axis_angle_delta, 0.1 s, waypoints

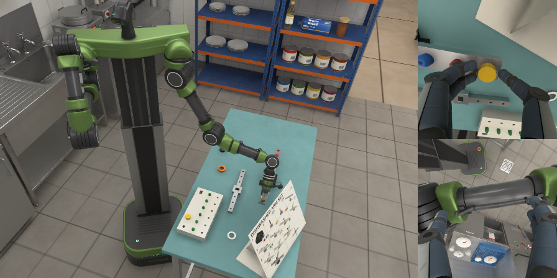R 253 -201 1659, 0 0 -100, 100 0 0, 126, tips 0 -75 146, 12 74 147, -12 74 147. L 408 641 951, -3 -1 -100, 90 -43 -2, 34, tips 0 26 145, 12 -25 147, -12 -25 146. Base. Camera 1488 93 2451, -72 15 -68, 17 98 3

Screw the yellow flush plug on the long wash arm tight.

right position: 0.1 0.0 0.0; rotation: 0.89 -0.46 -0.02 0.1
left position: 0.1 -0.1 0.1; rotation: 0.02 -0.02 1.00 37.0; gripper: 3.4; thumb: 0.0 0.0 0.0; index: 0.0 -0.1 0.0; middle: 0.0 -0.1 0.0
base: 0.0 0.0 0.0
